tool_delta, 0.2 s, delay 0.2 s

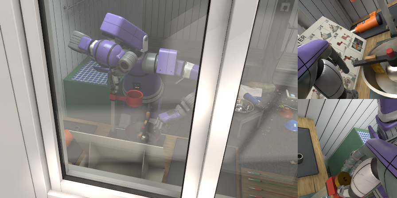R -144 768 1367, -2 100 0, -58 -1 81, 24, tips 15 26 125, 24 66 126, 6 64 125, -10 40 65. L 101 929 1239, -24 97 -7, 92 26 29, 23, tips 15 -20 124, 15 -73 125, 7 -44 74, -10 -40 66. Base. Camera 1087, 2 51 86, 100 -5 0

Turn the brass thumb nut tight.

R500499500501500531483t501516496i498489497m500495498r500500496 L500500500500500500501t500500500i500499500m500500500r500500500 B500500500
